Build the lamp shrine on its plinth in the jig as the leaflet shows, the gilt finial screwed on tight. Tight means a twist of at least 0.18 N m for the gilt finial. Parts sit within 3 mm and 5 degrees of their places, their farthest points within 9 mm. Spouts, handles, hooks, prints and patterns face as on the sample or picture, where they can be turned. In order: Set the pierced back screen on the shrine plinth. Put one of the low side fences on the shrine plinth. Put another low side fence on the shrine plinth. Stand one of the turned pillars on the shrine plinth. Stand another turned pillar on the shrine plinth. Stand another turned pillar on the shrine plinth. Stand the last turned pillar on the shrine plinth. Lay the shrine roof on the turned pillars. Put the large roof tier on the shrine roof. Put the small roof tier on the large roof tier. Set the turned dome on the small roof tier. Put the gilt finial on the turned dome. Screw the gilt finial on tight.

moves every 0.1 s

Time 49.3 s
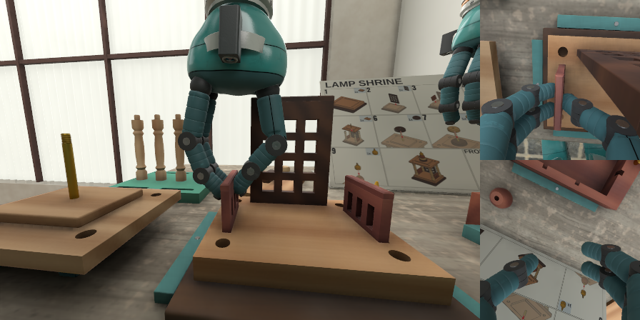C508 R590488320500600500407500464045t500468645i512530646m488530646e632444260 L498508296495600502599505487001t500508645i512490646m488490647e428436297

L501508501
L500508500
L500510500
L500511500
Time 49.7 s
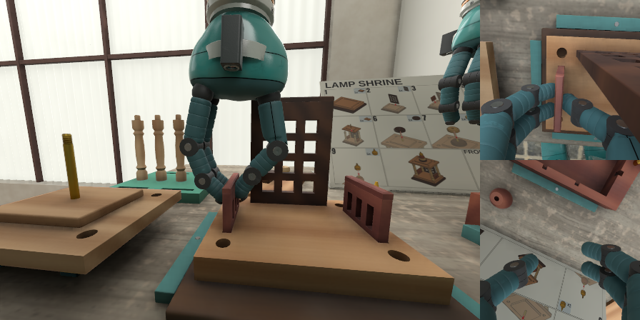C508 R590488320500600500407500464045t500468645i512530646m488530646e632444260 L498509296495600502599505487001t500508644i512490646m488490646e428437297

L500510500t500472482i500523488m500524488
L499505500
L499501500
L500501500
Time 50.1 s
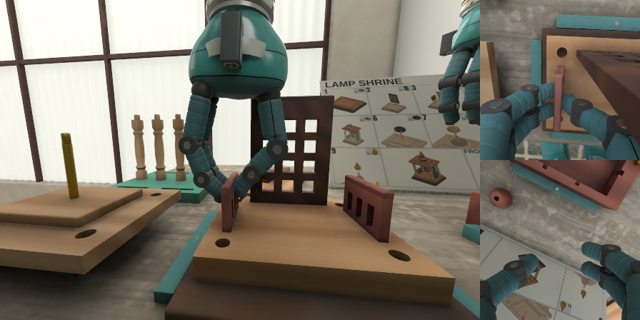C508 R590488320500600500407500464045t500468645i512530646m488530646e632444260 L498509296495600502599505487001t500508644i512490646m488490646e428437297

L500501500
hold
hold
Lt500485493i500513495m500513495
Lt500501500i500501500m500501500
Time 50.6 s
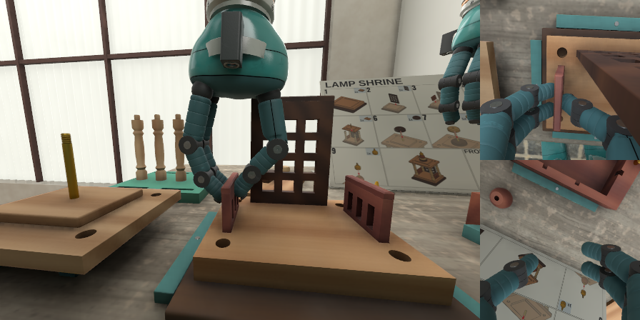C508 R590488320500600500407500464045t500468645i512530646m488530646e632444260 L498509296495600502599505487002t500508644i512489646m488489647e428437297

L500501500t500501500i500499500m500499500
Lt500502500i500497500m500497500
L500500500t500503500i500496500m500496500
L499498500500499500500t500509500i500492500m500492500
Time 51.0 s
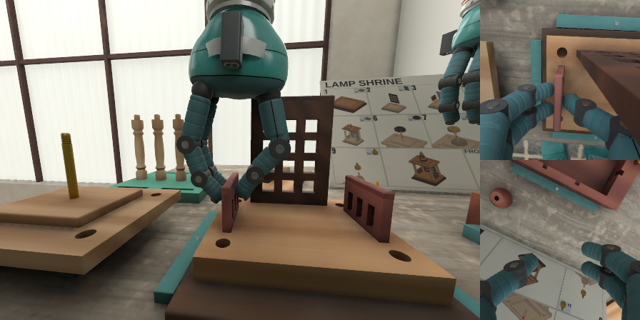C508 R590488320500600500407500464045t500468645i512530646m488530646e632444260 L498509296495600501599505487009t500512645i512486647m488486647e428437297

L499487501t500512500i500491500m500491500
L496476502500498500500
L487469505500492500500
L477467508500487499500t500502501e475482485
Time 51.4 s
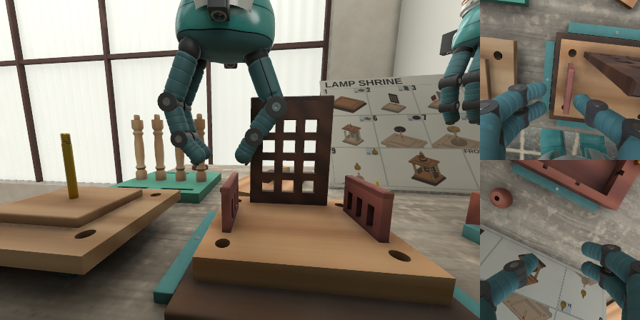C508 R590488320500600500407500464045t500468645i512530646m488530646e632444260 L494498298495600501600505496028t500523645i512478647m488478647e424433295

L472471511500484499500
L472476513500483499500
L477480518501483499500
L482481522501483500500
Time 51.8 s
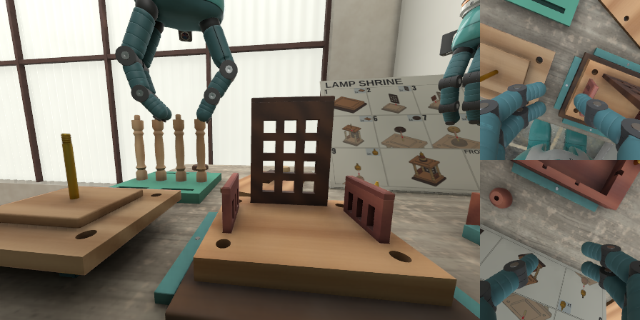C508 R590488320500600500407500464045t500468645i512530646m488530646e632444260 L483488305497600501598503521029t500523646i512478647m488478647e413428288

L488483527500483500500
L492484531500483499500
L495485534500483499500
L497486535500483500500
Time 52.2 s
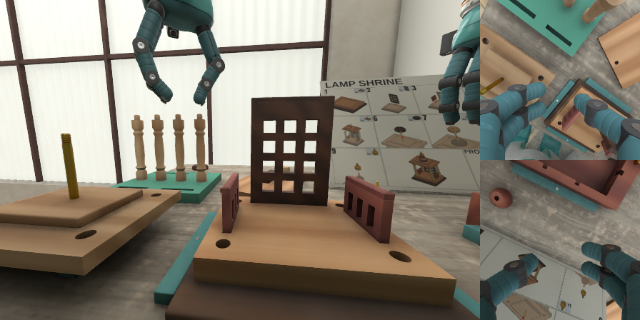C508 R590488320500600500407500464045t500468645i512530646m488530646e632444260 L480481319498600500589502546029t500523646i512478647m488478647e413427288

L498487536501483500500e516495504
L499488537501483499500
L499490537501483499500
L500492537501483500500
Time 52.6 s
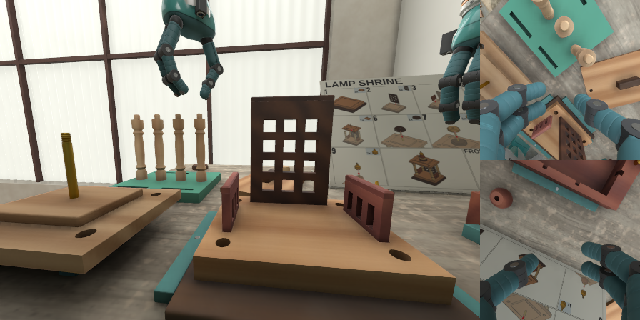C508 R590488320500600500407500464045t500468645i512530646m488530646e632444260 L479475335499600500573501568029t500523646i512478647m488478647e420426290

L500497534500484500500
L500502529500486499500
L500508519501491499500
L500511509501496500500
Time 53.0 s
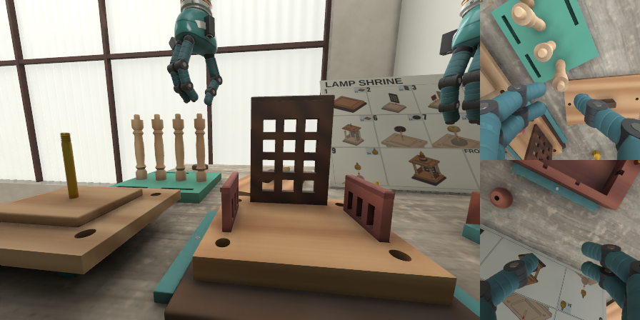C508 R590488320500600500407500464045t500468645i512530646m488530646e632444260 L479477346500600499561501580029t500523646i512478647m488478647e427429293

L500508503
L500503501
hold
hold
L500513500
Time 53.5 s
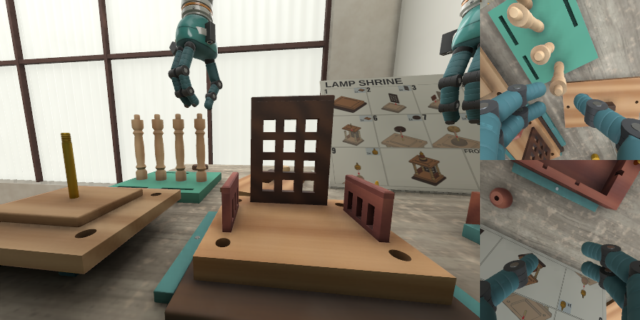C508 R590488320500600500407500464045t500468645i512530646m488530646e632444260 L479479346499600500560501580029t500523646i512478647m488478647e427430294

L500525500
L499526500
L499519500501500500500
L500510500
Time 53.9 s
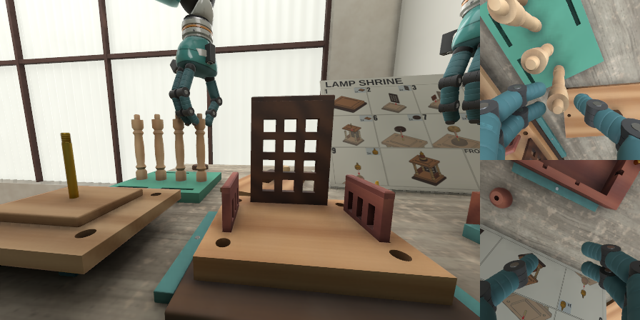C508 R590488320500600500407500464045t500468645i512530646m488530646e632444260 L479489346499600500560500580029t500523646i512478647m488478647e425434295

hold
hold
Lt500495500i500504500m500505500
Lt500488500i500512500m500512500
Lt500496500i500503500m500503500
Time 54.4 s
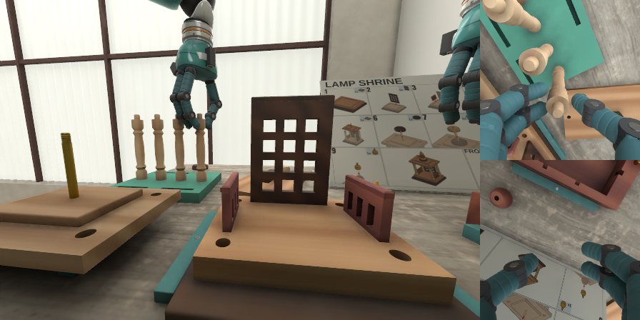C508 R590488320500600500407500464045t500468645i512530646m488530646e632444260 L479489346499600501560500580019t500518646i512481647m488482647e425434295

Lt500491497i500507498m500508498
Lt500482492i500512495m500514494
Lt500474486i500519491m500521490
Lt500475486i500519491m500521490
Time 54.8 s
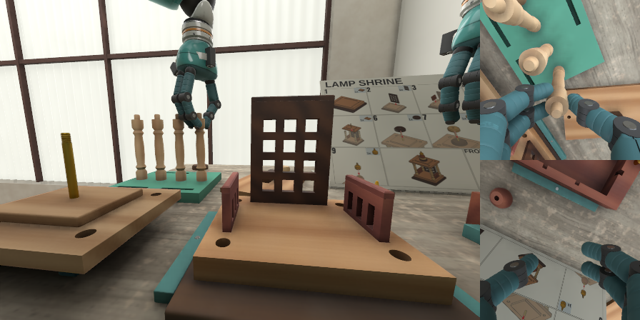C508 R590488320500600500407500464045t500468645i512530646m488530646e632444260 L479489346499600501560500580012t500514645i512485646m488485646e425434295

L500498500t500475486i500520491m500523490
L500494500i500520492
L501484500
L503475499500499500500e507486495
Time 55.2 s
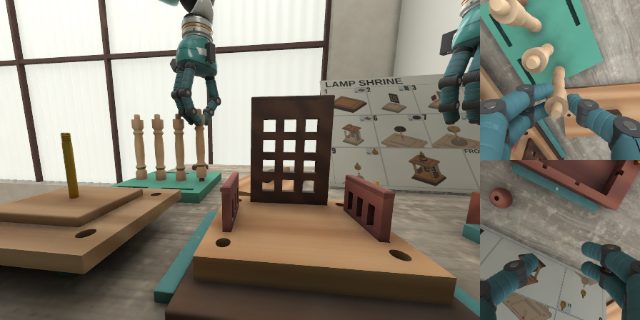C508 R590488320500600500407500464045t500468645i512530646m488530646e632444260 L479487346499600500560500580011t500514644i512486646m488485646e425433295

L511467493500497500500t500477488i500518492m500521491
L521465488500495500500t500481491i500516494m500518493
L532474482499492500500
L539484478499490500500
